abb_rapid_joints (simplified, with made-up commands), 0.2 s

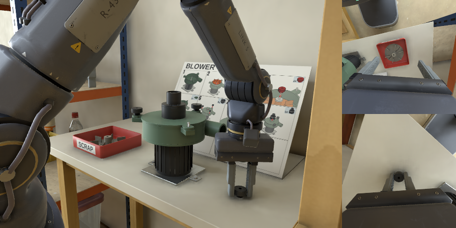R joints 0 36 -16 97 -15 45 -43, 480 -301 15, 0 0 -100, -66 75 0, 27. L joints -17 12 -6 99 -19 74 3, 417 205 211, 0 0 -100, 24 97 0, 110. Torso joints 453. Base. Camera -8 -564 304, 70 68 -23, 69 -72 0
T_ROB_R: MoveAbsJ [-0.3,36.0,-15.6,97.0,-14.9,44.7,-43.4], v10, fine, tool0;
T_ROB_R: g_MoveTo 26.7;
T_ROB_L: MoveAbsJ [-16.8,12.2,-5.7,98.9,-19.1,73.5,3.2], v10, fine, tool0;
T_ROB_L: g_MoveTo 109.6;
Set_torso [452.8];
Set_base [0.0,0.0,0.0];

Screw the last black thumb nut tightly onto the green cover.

T_ROB_R: MoveAbsJ [-1.0,34.1,-15.5,96.7,-15.0,47.1,-46.3], v80, fine, tool0;
T_ROB_R: g_MoveTo 0.0;
